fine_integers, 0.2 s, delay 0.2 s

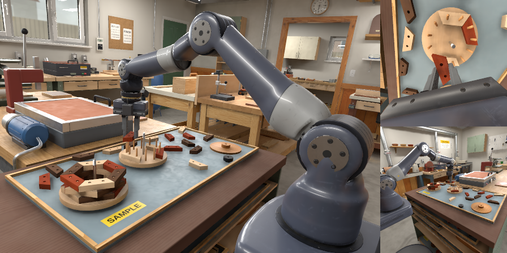R 686 -9 1003, 0 0 -100, -83 -56 0, 27. Base. Camera -10 536 1286, 60 -75 -27, -77 -64 7
68637,-902,100281,27711,-14758,-59,2688,0,0,0

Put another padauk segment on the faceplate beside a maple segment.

72546,-2737,98300,28638,-12938,47,0,1,2,1
